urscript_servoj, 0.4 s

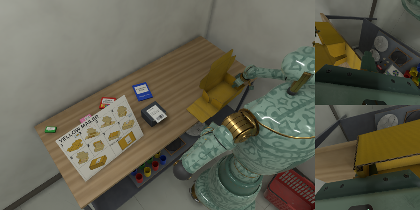R joints 43 47 -63 97 64 -75 56, 489 -252 819, 33 8 -94, -23 97 0, 9. L joints 4 51 -61 125 15 -40 108, 277 100 811, 44 -58 -69, -18 69 -70, 0. Torso joints 376. Base. Camera -220 761 2057, 52 -28 -80, -46 -89 1
servoj([0.7445, 0.8121, -1.0971, 1.6942, 1.1177, -1.3102, 0.9803]) # right
rq_move(234) # right
servoj([0.0745, 0.8861, -1.0571, 2.1799, 0.2576, -0.6924, 1.8847]) # left
rq_move(255) # left
set_torso([0.376])
set_base([0.000, 0.000, 0.0000])

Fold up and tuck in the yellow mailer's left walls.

servoj([0.7322, 0.8071, -1.0975, 1.6866, 1.0907, -1.2873, 0.9855]) # right
rq_move(239) # right
servoj([0.0925, 0.8820, -1.0682, 2.1408, 0.2704, -0.6606, 1.8654]) # left
rq_move(251) # left
set_base([0.000, 0.000, 0.0002])
